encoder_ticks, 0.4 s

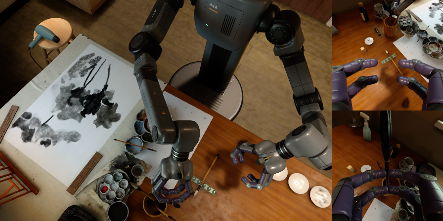R joints 77 -2 -57 56 -144 68 -79, 841 208 1029, 68 23 -69, 53 -81 25, 2, tips 22 -11 156, 22 10 156, -22 7 157, -22 -7 157. L joints 14 46 20 107 -111 98 -116, 611 374 1022, 49 -34 -80, -56 -83 1, 45, tips 22 32 156, 22 -32 156, -22 -32 156, -22 32 156. Torso joints 575. Camera 885 224 1943, -32 -21 -92, -55 83 0
2919,2020,1399,2683,404,2819,1147,2,22,-11,156,22,10,156,-22,7,157,-22,-7,157,2208,2573,2273,3263,785,3165,723,45,22,32,156,22,-32,156,-22,-32,156,-22,32,156,575

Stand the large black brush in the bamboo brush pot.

2876,2054,1339,2696,410,2748,1174,0,22,-8,154,22,7,154,-22,2,154,-22,-2,154,2206,2572,2273,3263,784,3164,722,45,22,32,157,22,-32,156,-22,-32,156,-22,32,156,576
